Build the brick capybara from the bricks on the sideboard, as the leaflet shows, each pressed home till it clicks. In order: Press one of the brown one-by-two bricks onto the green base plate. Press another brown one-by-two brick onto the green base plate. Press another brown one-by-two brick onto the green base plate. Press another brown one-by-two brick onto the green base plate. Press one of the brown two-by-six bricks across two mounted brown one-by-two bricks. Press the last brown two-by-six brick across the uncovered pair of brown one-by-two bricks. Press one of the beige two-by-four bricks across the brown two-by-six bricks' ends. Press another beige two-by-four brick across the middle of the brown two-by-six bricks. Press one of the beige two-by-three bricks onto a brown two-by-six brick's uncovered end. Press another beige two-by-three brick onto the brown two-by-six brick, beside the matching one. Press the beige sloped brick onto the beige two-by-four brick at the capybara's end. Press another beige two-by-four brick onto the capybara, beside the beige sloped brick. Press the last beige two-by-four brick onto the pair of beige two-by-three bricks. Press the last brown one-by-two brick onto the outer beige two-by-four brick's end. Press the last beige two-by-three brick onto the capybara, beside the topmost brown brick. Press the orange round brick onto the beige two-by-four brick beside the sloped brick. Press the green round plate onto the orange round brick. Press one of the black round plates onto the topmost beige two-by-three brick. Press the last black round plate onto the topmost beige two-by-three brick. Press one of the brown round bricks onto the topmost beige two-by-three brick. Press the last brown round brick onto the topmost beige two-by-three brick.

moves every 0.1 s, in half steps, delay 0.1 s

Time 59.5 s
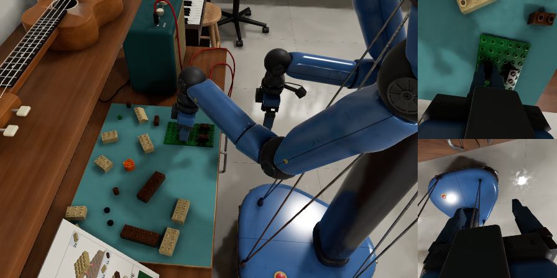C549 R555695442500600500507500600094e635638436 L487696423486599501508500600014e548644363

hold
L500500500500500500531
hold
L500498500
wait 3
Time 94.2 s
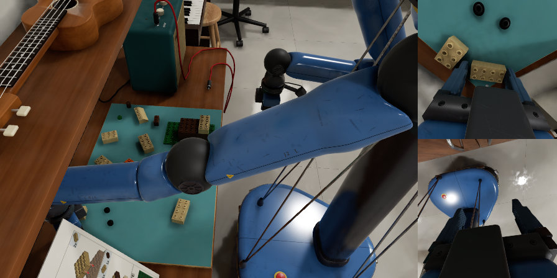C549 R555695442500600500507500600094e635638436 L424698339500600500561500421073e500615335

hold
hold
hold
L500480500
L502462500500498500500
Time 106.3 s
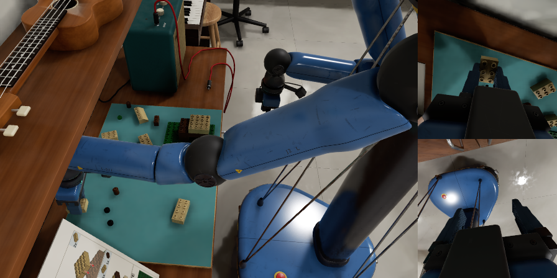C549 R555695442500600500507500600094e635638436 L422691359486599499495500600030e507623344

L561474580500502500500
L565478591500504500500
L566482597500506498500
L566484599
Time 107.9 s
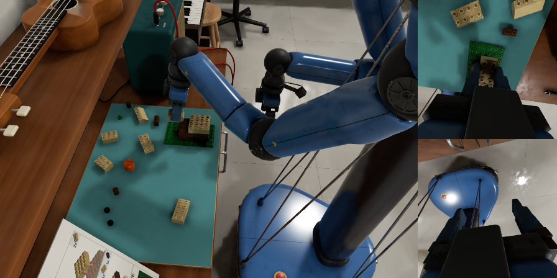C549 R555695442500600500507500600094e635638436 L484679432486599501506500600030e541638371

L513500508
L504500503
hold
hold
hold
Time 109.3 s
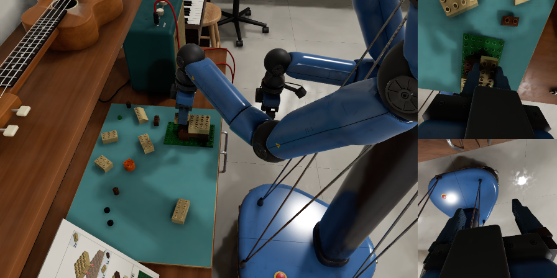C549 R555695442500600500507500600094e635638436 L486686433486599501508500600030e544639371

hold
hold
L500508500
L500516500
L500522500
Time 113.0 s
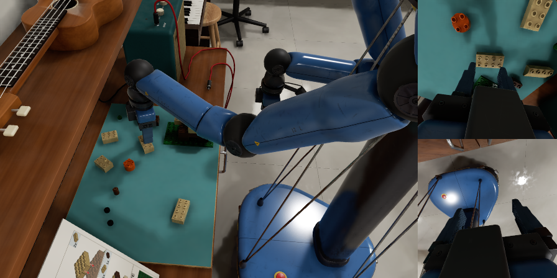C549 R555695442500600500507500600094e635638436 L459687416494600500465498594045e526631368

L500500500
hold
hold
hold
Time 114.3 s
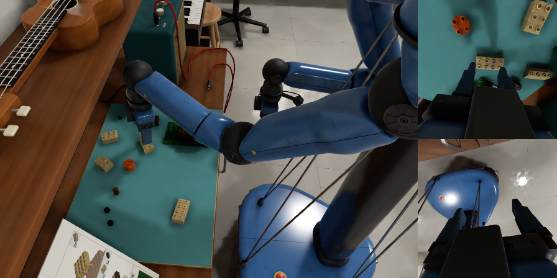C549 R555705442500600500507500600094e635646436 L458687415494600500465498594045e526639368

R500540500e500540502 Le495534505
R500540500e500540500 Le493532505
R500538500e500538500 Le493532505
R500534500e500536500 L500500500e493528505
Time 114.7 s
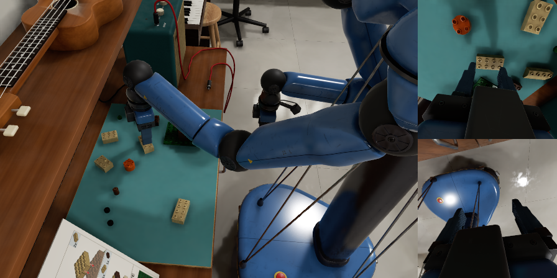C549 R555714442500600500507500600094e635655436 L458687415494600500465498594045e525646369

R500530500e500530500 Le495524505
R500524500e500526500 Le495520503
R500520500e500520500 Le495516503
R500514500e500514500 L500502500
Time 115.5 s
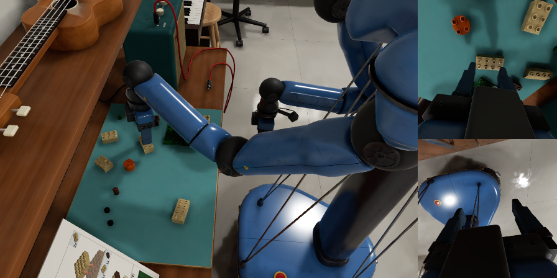C549 R555721442500600500507500600094e635663436 L458688415494600500464498593045e523653370

L457502473501480496500
L437502460501470496500
L421502450501464496500
L413502444501462494500
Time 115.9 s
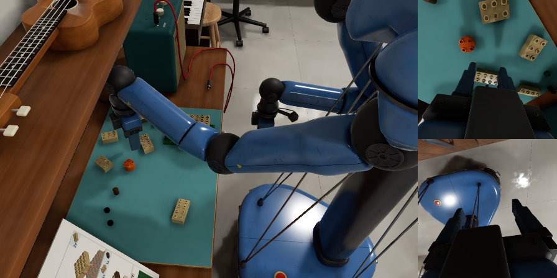C549 R555721442500600500507500600094e635663436 L445688407498600499445500584045e514646368

L417500449499462494500
L428500455499466496500
L452500469498478498500
L472500484500488500500
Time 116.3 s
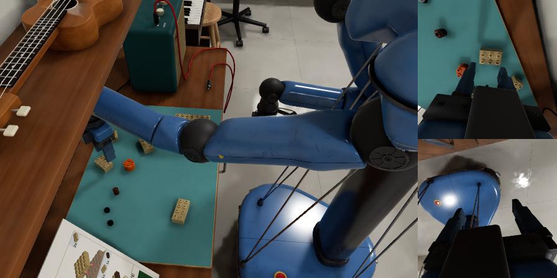C549 R555721442500600500507500600094e635663436 L430689397502600498427503568045e501631365

L487500494
hold
hold
L502518500500494500500
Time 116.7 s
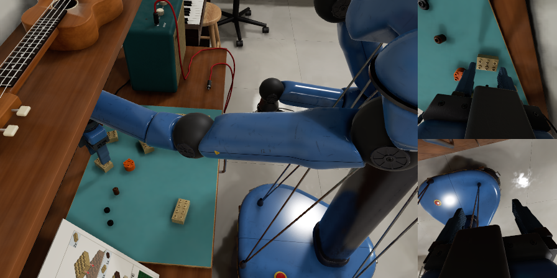C549 R555721442500600500507500600094e635663436 L428689396502600498425503566045e500629365

L504534501500488500500
L504530501
L502518500500496500500
L500510500
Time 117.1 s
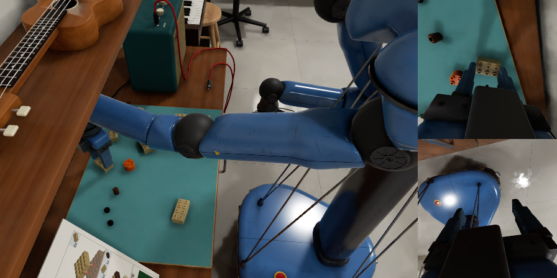C549 R555721442500600500507500600094e635663436 L428695396502600498421503562045e500629365

L500504500
hold
hold
hold
L500502500500502500484
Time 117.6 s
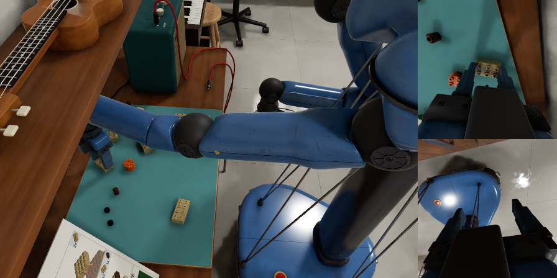C549 R555721442500600500507500600094e635663436 L428695396502600498421503561045e500629365

hold
hold
hold
hold
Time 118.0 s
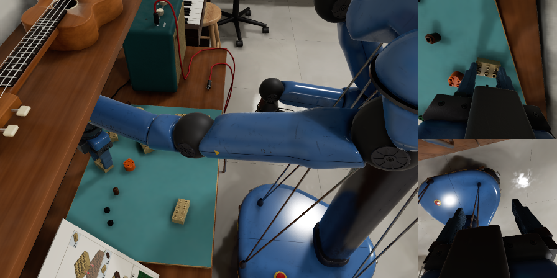C549 R555721442500600500507500600094e635663436 L428695396502600498422502562040e500629365

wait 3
L502488500
L502474500500498500500
L510466503500496500500
L521466509500494500500
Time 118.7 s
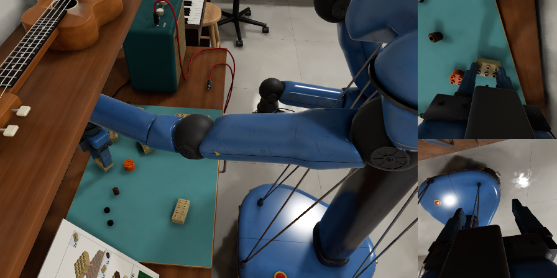C549 R555721442500600500507500600094e635663436 L429693396502600499421502562040e501630365

L541470522500488500500
L562476532498482500500
L572486535498478500500
L568494532500478498500
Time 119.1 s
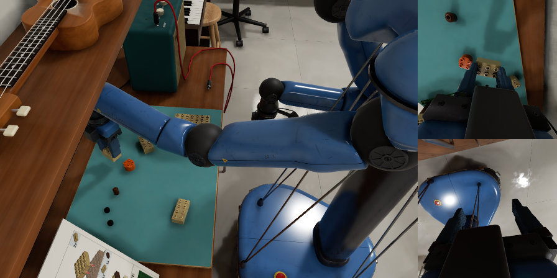C549 R555721442500600500507500600094e635663436 L437686401502600498416502554040e507639366

L551498524500484498500
L530500515500492498500
L511500506
hold
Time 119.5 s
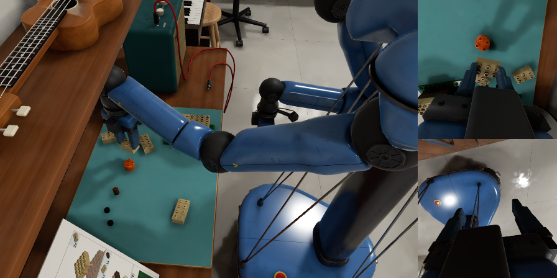C549 R555721442500600500507500600094e635663436 L448685406502600499410502544040e514646368

hold
L500500502
R502496498
R500490500e500490502 L500500500e502494498
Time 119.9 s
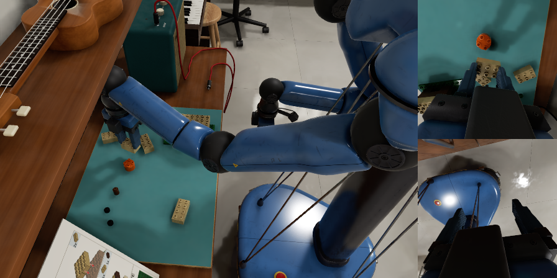C549 R555721442500600500507500600094e635663436 L449685407503600499410503544040e514646368

R500484500e500484500 Le504490499
R500482500e500480500 L500502500e505486497
R500478500e500476500 Le504482499
R500472500e500472500 Le507478497
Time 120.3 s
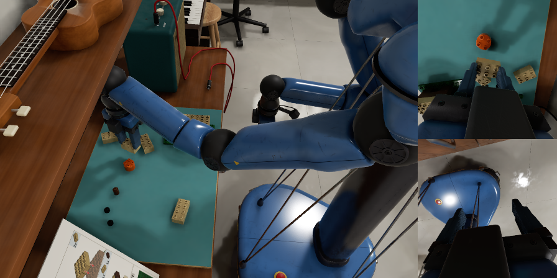C549 R555718442500600500507500600094e635660436 L449685407503600499410503544040e514644368

R500468500e500468500 Le507476497
R500466500e500466500 Le507474497
R500464500e500462500 Le507470497
R500462500e500460500 Le504466499
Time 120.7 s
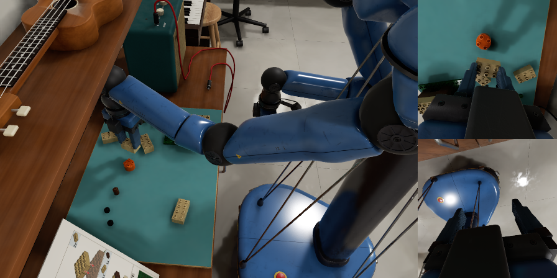C549 R555710442500600500507500600094e635654436 L449685407503600499410503544040e515638367

R500458500e500460500 Le505466497
R500458500e500460500 Le505466497
R500456500e500460500 Le504464499
R500456500e500460500 Le502464498
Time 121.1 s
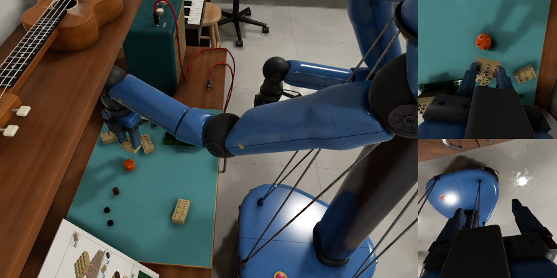C549 R555701442500600500507500600094e635645436 L449685407503600499410503544040e516630367

R500456500e500460500 Le500462500
R500458500e500460500 Le500460500
R500460500e500460500 Le500458500
R500462500e500460500 Le498458500
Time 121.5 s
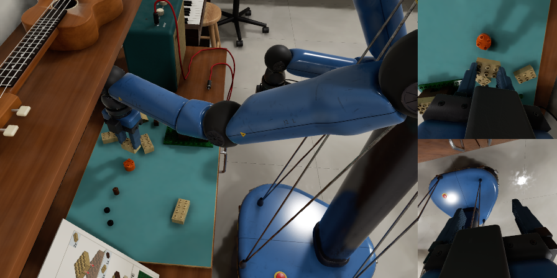C549 R555690442500600500507500600094e635634436 L449685407503600499410503544040e516619367

R500462500e500460500 Le497456504
R502466500e500460500 Le495456503
R502470500e502462500 Le495454505
R500474500e500466502 L500498500e495458505
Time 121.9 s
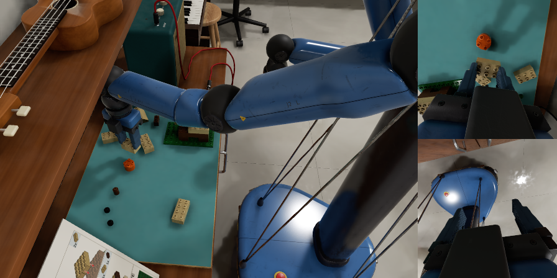C549 R555683442500600500507500600094e635625436 L449686407503600499410503544040e514609368

R500478500e500476502 Le495468503
R500482500e500482502 Le495476503
R500486500e500486500 L500498500e498484502
R500492500e500492500 L500496500e500490500
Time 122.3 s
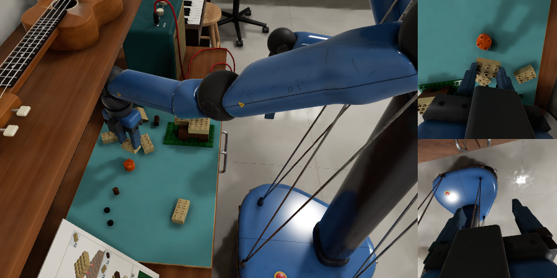C549 R555679442500600500507500600094e635621436 L449685407503600499410503544040e513603369

Le500496500
hold
hold
L510490498500496500500
L527480496500492500500
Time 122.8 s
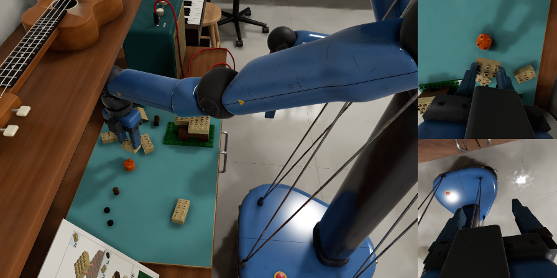C549 R555679442500600500507500600094e635621436 L449685407503600499410503544040e513602369

R500498498 L555478500500486500500
L578476508500480500500
L593476530498474500500
L598476559498468498500
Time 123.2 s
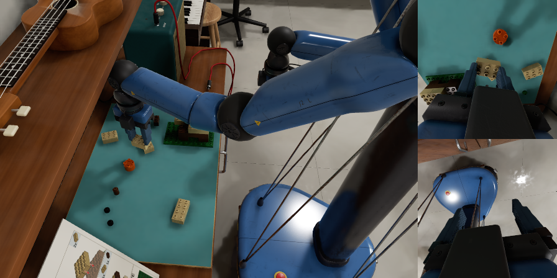C549 R555679442500600500507500600094e635621436 L459680407502600500406502534040e525616364

L592480573500468498500
L583486569500472498500
L563496550500480500500
L541504526500488500500
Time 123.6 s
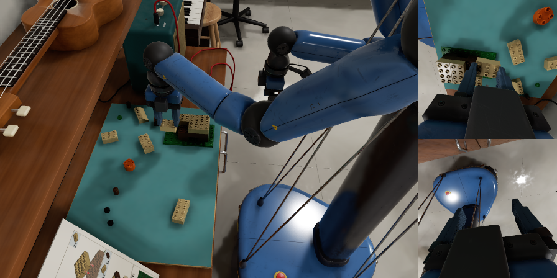C549 R555679442500600500507500600094e635621436 L479676421502600500401502512040e537621367

L519504511500494498500
L505502505
hold
hold
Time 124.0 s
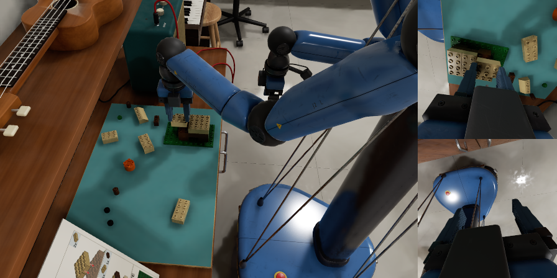C549 R555679442500600500507500600094e635621436 L485677425503600500400503506040e539622368

L500504500
L500510500
L502518500
L502522500
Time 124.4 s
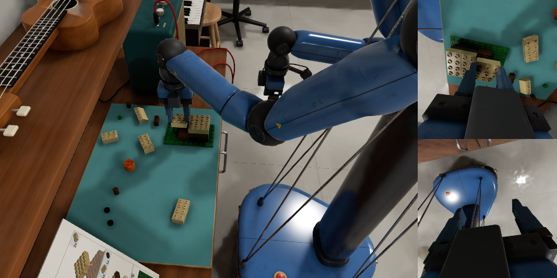C549 R555679442500600500507500600094e635621436 L485678425503600500400503507040e539622368

L502520500
L502514500
L502510502
L500506500
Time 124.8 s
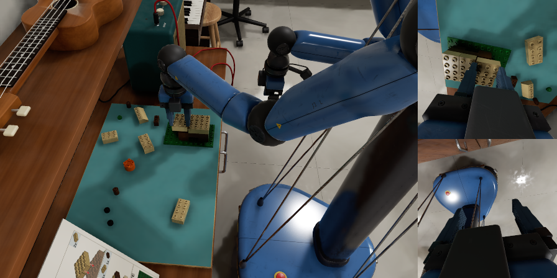C549 R555679442500600500507500600094e635621436 L485682425503600500400503507040e539622368

L500504500
L500504500500498502500
hold
hold
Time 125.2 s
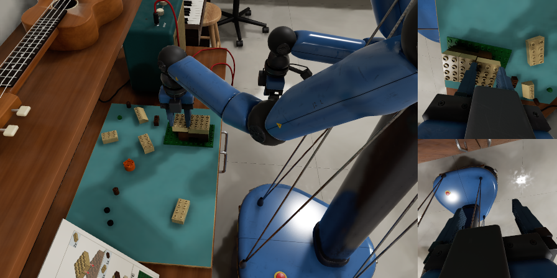C549 R555678442500600500507500600094e635621436 L485683425503600500400503506040e539622368

L502504498
L504504499
hold
hold
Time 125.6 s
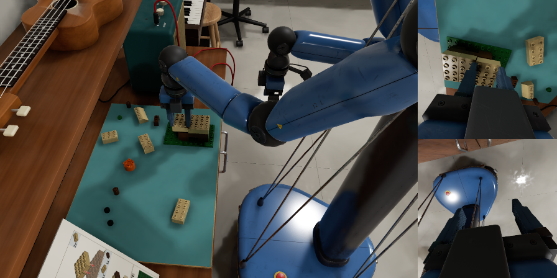C549 R555679442500600500507500600094e635621436 L485683425502600500400502506040e540622368

hold
L505504497
hold
L504502499
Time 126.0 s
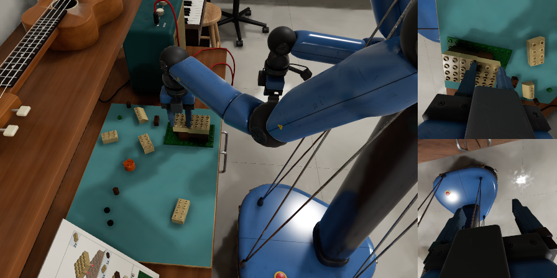C549 R555679442500600500507500600094e635621436 L486683425502600500400502506040e540622368

L504502501
L502502500
L498502500
hold
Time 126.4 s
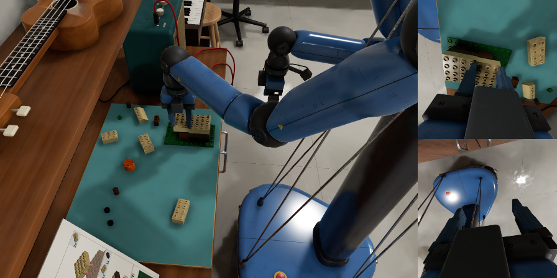C549 R555678442500600500507500600094e635621436 L486683425502600499400502506040e540622368

hold
L498504500
L498506500
L498508500
hold
L498504500
L498502500
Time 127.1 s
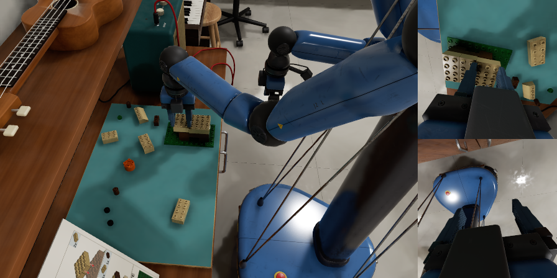C549 R555678442500600500507500600094e635621436 L486683425503600499400503506040e540622368

hold
hold
L500500500500500500510
L500498500500500500505
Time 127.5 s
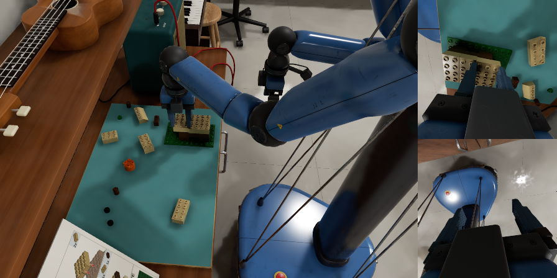C549 R555678442500600500507500600094e635621436 L486683425503600499400503506040e540622368

hold
hold
hold
hold
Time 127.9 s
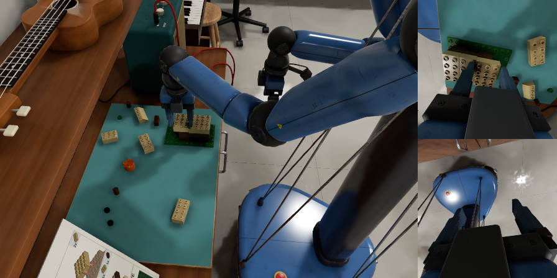C549 R555678442500600500507500600094e635621436 L486683425503600499400503506045e540622368

hold
hold
L498496500
L500490500
L500488500
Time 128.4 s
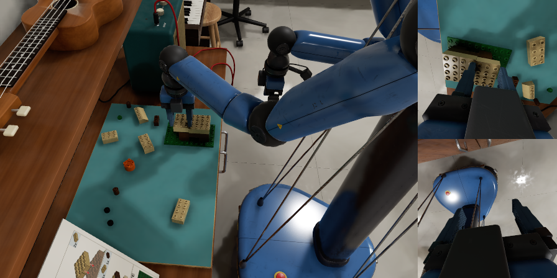C549 R555678442500600500507500600094e635621436 L486682425503600499400503506045e540622368

L500490500
L500494500
hold
hold
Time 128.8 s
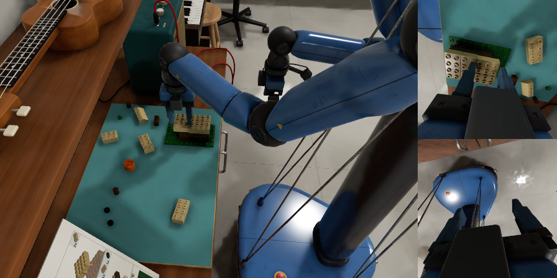C549 R555678442500600500507500600094e635621436 L486681425503600499400503506045e540622368

L500500500502500502460
L500500498501500506460
L504500499499500504460
L508500501
L506498501500500500460
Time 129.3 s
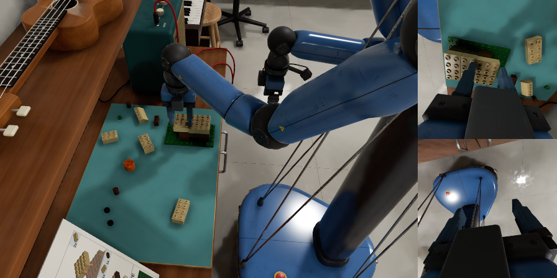C549 R555678442500600500507500600094e635621436 L486681425500600500400500506043e541623367

L506500501500500500472
L506500501
hold
L502504498
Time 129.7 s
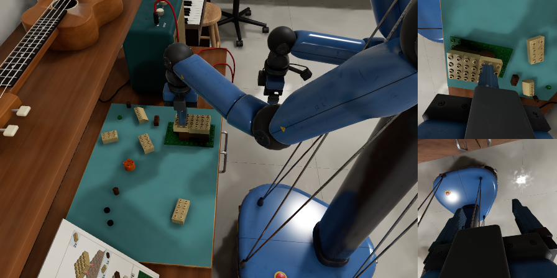C549 R555679442500600500507500600094e635621436 L487681425500600500400500506000e542624367

L500512498
L500516500
L500516500
L500518500
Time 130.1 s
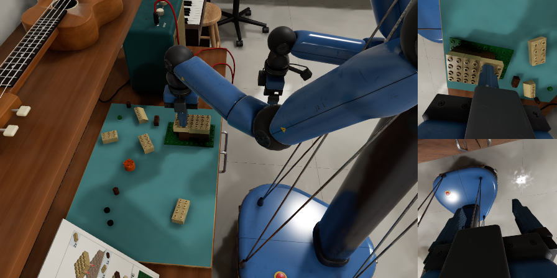C549 R555678442500600500507500600094e635621436 L487682425500600500400500506000e542624367

L500518500
hold
L500516500
L500508500
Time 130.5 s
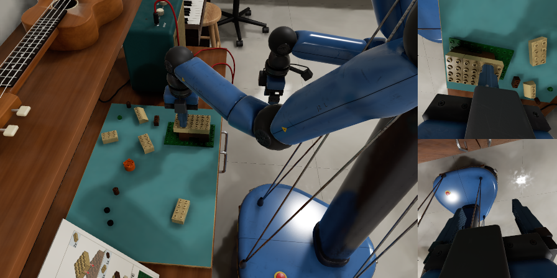C549 R555678442500600500507500600094e635621436 L487683425500600500400500506000e542623367

L500500500
hold
hold
hold
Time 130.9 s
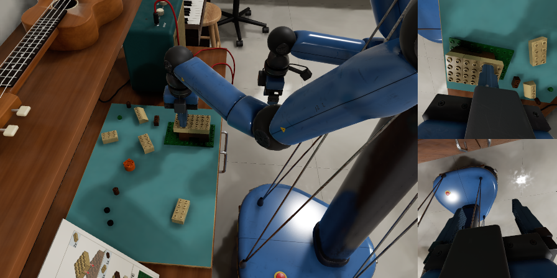C549 R555679442500600500507500600094e635621436 L487683425500600500400500506000e542624367

R500500500500500500484 L500494500
L502490498500502500500
L507486491500506500500
R498498500 L515486478500510500500
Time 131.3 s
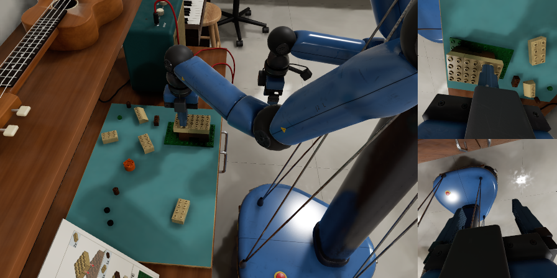C549 R555679442500600500507500600094e635621436 L488682425500600500400500507000e543624366

R490498500500498500500 L529488454500522500500
R475496502500496500500 L545490430500536500500
R446494506500494500500 L558494410500544500500
R416494510500490500500 L566496399500550500500
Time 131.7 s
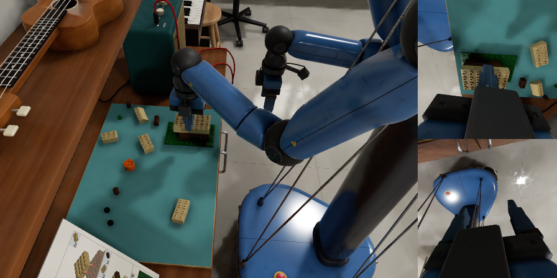C549 R552678442500600500505500600078e632623436 L494679415500600500403500523000e549630358

R393496514500488500500 L568498397500552500500
R384496517500486500500 L566498399498552500500
R380494520500486500500 L568500397498552498500
R379496522502486500500 L568502397498552498500
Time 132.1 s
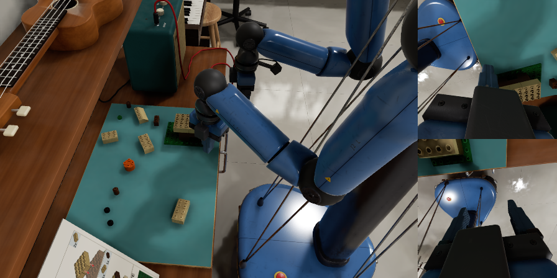C549 R530677445500600500497500600078e608633437 L509678393499600501419499558000e567636340

R381498523502484500500 L570502397498552500500
R382500521500484500500 L570500395498552500500
R380502518500486502500 L568500395498550500500
R378508516500486502500 L568502397498550500500
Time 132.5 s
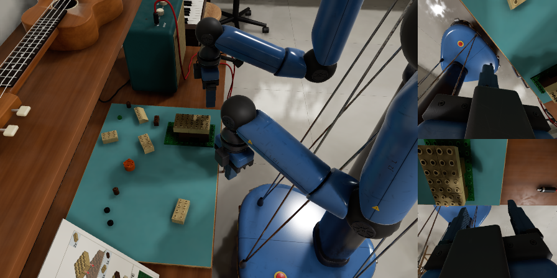C549 R504677450501600500485500599078e580637440 L524678370500600500448499585000e587636323

R379514512500486502500 L568502397498552500500
R380518506502486502500 L566502401500552500500
R379526500502486502500 L560502408500546500500
R380532494500486502500 L553502419498540500500
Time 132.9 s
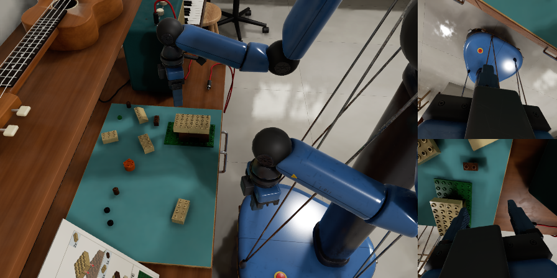C549 R477680452501600500474500597078e555633443 L539678348500600501484499599000e612628316

R391534488500486502500 L537502445498528500500
R405534486500488502500 L521502469498516500500
R435528488500492502500 L508502485
R463520488
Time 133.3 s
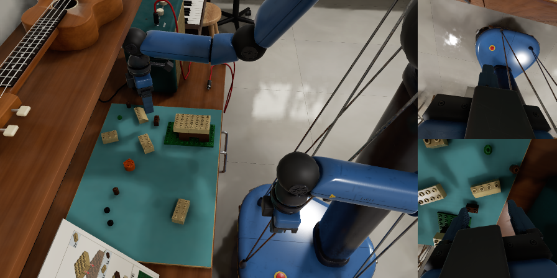C549 R453687451501600500464500593078e532621444 L547679335500600501506499600000e627621327

R487512492502498502500
hold
R502500500
L500498500
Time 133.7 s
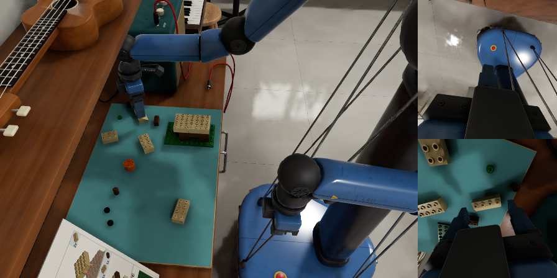C549 R448690449500600501462500593078e526617444 L547679335500600500507500600000e627620328

hold
hold
R502512498500496500500
R507524497498492500500
